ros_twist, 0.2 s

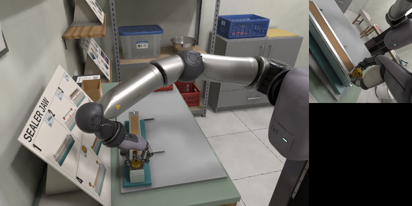R 509 -48 87, 1 0 -100, -99 -15 -1, 21, tips 13 23 104, 20 56 105, 5 57 105, -8 35 47. Base. Camera 525 413 544, -13 -85 -51, -99 16 -1

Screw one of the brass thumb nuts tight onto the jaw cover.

twist: {linear: {x: -0.005, y: 0.003, z: -0.001}, angular: {x: 0.00, y: 0.03, z: -2.23}}
gripper: {position: 0.007}
thumb: {thumb_x: 0.000, thumb_y: 0.005, thumb_z: -0.001}
index: {index_x: 0.000, index_y: 0.000, index_z: 0.000}
middle: {middle_x: 0.000, middle_y: 0.000, middle_z: 0.000}
ring: {ring_x: 0.000, ring_y: 0.000, ring_z: 0.000}
cmd_vel: {linear: {x: 0.000, y: 0.000}, angular: {z: 0.00}}
